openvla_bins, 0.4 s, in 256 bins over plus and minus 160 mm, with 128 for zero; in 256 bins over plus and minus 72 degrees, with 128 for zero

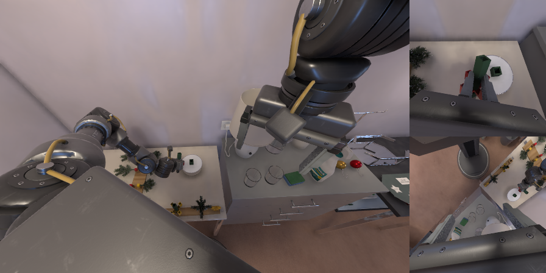R 129 34 267, 0 67 74, -88 -35 32, 110. L -162 149 845, 13 1 99, 97 19 -13, 18. Base. Camera 869, 0 -67 -74

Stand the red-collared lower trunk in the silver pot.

128 128 128 128 128 128 255 153 105 120 153 151 137 22 128 128 128
